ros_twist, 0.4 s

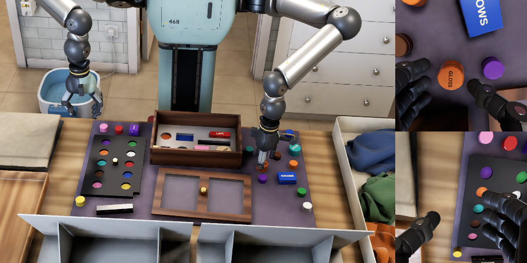R 413 -332 177, 1 1 -100, -17 98 1, 50, tips 0 -35 145, 23 33 146, 0 33 146, -23 33 146. L 491 248 54, -2 0 -100, 95 -31 -2, 43, tips 0 16 145, 23 -44 147, 0 -44 147, -23 -44 147. Base. Camera 1822 -46 1314, -76 4 -65, 1 100 6

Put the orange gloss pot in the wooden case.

right_twist: {linear: {x: 0.000, y: 0.000, z: 0.000}, angular: {x: 0.00, y: 0.00, z: 0.00}}
right_gripper: {position: 0.050}
right_thumb: {thumb_x: 0.000, thumb_y: 0.000, thumb_z: 0.000}
right_index: {index_x: 0.000, index_y: 0.000, index_z: 0.000}
right_middle: {middle_x: 0.000, middle_y: 0.000, middle_z: 0.000}
right_ring: {ring_x: 0.000, ring_y: 0.000, ring_z: 0.000}
left_twist: {linear: {x: 0.000, y: -0.001, z: -0.034}, angular: {x: 0.00, y: 0.00, z: 0.00}}
left_gripper: {position: 0.043}
left_thumb: {thumb_x: 0.000, thumb_y: 0.000, thumb_z: 0.000}
left_index: {index_x: 0.000, index_y: 0.000, index_z: 0.000}
left_middle: {middle_x: 0.000, middle_y: 0.000, middle_z: 0.000}
left_ring: {ring_x: 0.000, ring_y: 0.000, ring_z: 0.000}
cmd_vel: {linear: {x: 0.000, y: 0.000}, angular: {z: 0.000}}
